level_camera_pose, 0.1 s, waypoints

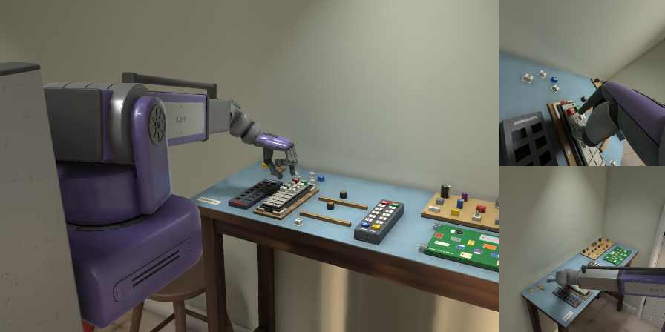R 86 497 1322, 24 97 -10, 97 -23 6, 6, tips 15 30 122, 15 66 123, 7 36 86, -9 31 78, -18 32 70. Base. Camera 559, -1 34 94, 100 3 0
R522624581524597490597477506006t500500500i500500500m500500500r500500500l500500500 B500500500

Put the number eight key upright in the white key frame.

R524624591516599505573485566007m499500500r500500499
